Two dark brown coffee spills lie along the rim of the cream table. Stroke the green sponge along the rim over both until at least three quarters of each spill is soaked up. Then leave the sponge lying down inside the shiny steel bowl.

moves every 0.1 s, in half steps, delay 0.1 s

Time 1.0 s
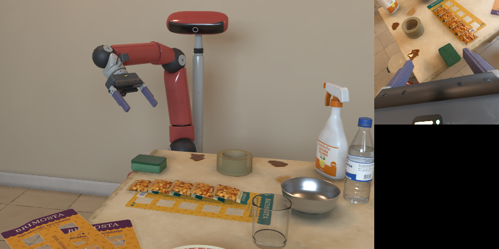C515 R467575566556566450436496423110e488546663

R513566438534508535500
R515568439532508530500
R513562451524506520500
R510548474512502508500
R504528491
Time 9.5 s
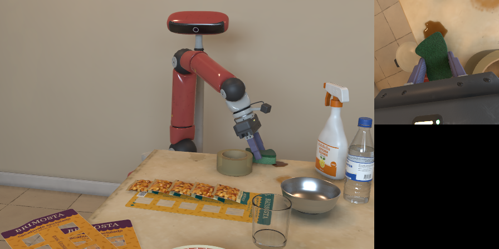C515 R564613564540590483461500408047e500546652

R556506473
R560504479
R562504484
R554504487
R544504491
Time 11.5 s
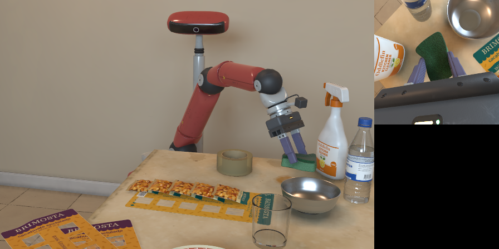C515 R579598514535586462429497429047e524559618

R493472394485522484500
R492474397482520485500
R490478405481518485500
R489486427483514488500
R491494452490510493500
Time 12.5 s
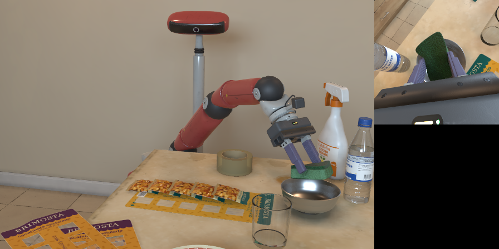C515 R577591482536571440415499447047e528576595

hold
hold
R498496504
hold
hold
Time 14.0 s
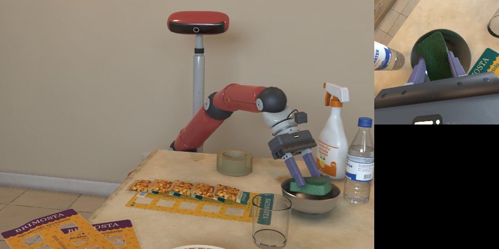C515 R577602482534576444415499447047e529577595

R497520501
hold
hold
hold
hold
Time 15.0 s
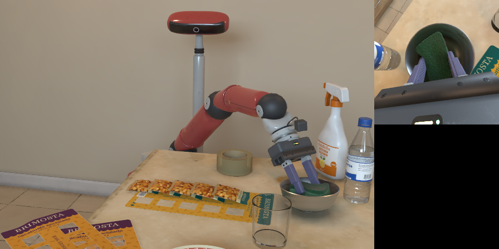C515 R577605482533576445415499447047e530577596

hold
hold
R499500502500500500533
hold
hold
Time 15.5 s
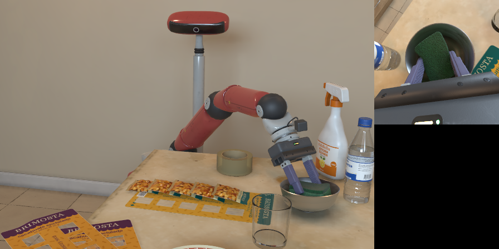C515 R577605482533576445415499447055e530577596

hold
R497494503
R491482509
R488468517
R484448526
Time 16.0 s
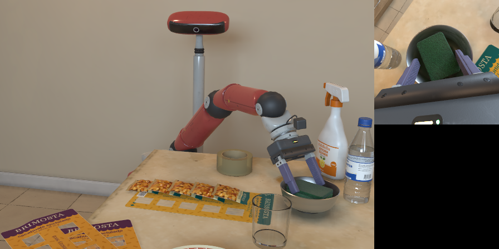C515 R577604483533576445415499447080e529576597

R481436531
R480428535
R479426537
R476426538
R477430536
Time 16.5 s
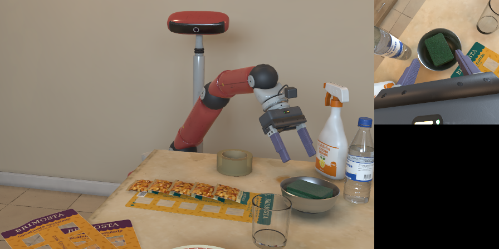C515 R572585492533576445415499447080e526569602

R483444527
R489462519
R493482510
R496492505
hold
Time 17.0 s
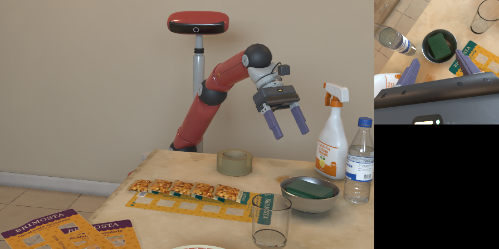C515 R568574497533576445415499447080e524567605

hold
hold
hold
hold
hold
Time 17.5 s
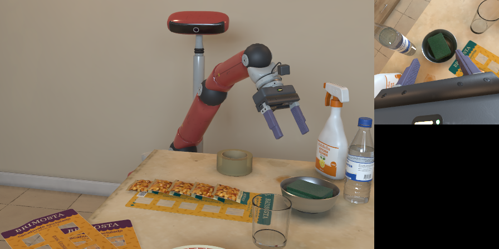C515 R568574497533576445415499447080e524567605

hold
hold
hold
hold
hold
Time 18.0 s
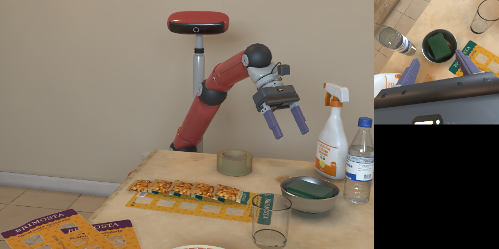C515 R568574497533576445415499447080e524567605

hold
hold
hold
hold
hold
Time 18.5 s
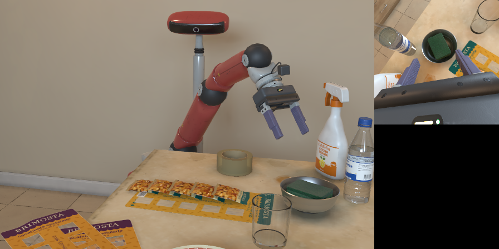C515 R568574497533576445415499447080e524567605

done
